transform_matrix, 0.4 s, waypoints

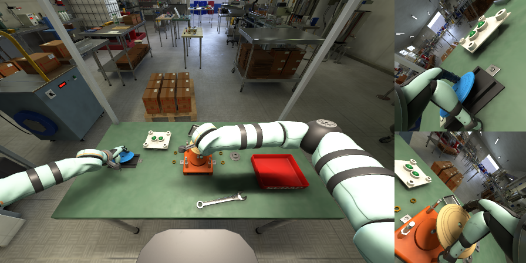R 460 -16 151, 7 0 -100, 100 0 7, 81, tips 13 -17 99, 18 94 101, 4 94 102. L 473 375 15, 7 0 -100, -100 0 -7, 81, tips 13 16 100, 18 -87 105, 4 -91 105. Base. Head 0 42. Camera 116 2 600, 69 0 -73, 0 -100 0
right matrix: 0.004 0.997 0.072 0.460 1.000 -0.004 0.002 -0.016 0.002 0.072 -0.997 0.151; gripper: 0.081; thumb: 0.013 -0.017 0.099; index: 0.018 0.094 0.101; middle: 0.004 0.094 0.102
left matrix: -0.003 -0.998 0.070 0.473 -1.000 0.003 -0.004 0.375 0.003 -0.070 -0.998 0.015; gripper: 0.081; thumb: 0.013 0.016 0.100; index: 0.018 -0.087 0.105; middle: 0.004 -0.091 0.105
base: 0.000 0.000 0.000
head: 0.001 0.734

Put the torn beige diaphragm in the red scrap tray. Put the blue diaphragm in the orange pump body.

right matrix: 0.003 0.999 0.052 0.449 1.000 -0.003 -0.005 -0.105 -0.004 0.052 -0.999 0.162; thumb: 0.012 -0.014 0.100; index: 0.017 0.087 0.103; middle: 0.003 0.092 0.102
left matrix: -0.003 -0.998 0.058 0.472 -1.000 0.003 -0.002 0.374 0.001 -0.058 -0.998 0.011; thumb: 0.013 0.015 0.100; index: 0.017 -0.086 0.105; middle: 0.004 -0.090 0.105
